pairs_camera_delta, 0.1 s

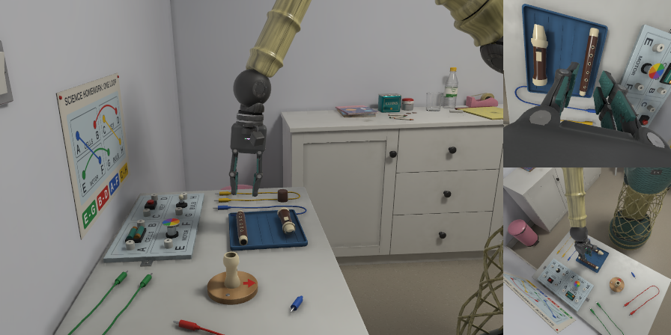R -16 44 1017, -7 98 19, -100 -8 1, 37. Camera 465, -3 -95 -30

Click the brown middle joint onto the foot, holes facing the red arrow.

position x=-10 y=+21 z=+17 rotation rx=+4.8 ry=-3.7 rz=-4.0 grip=-1
